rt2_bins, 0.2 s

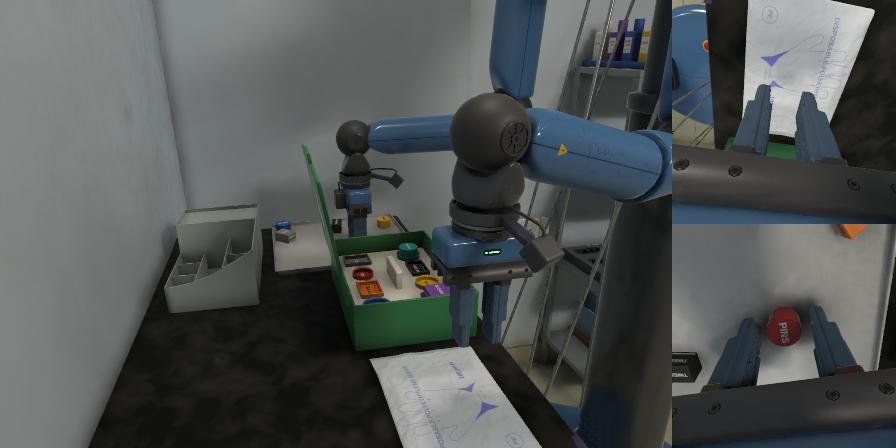R 402 -244 27, 0 0 -100, 1 100 0, 47. L 367 282 122, 0 0 -100, 100 -2 0, 26. Base. Camera 581 717 432, -13 -93 -35, -99 16 -5

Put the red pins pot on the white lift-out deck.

0 128 128 127 128 128 128 182 128 128 128 128 128 128 185 128 128 128
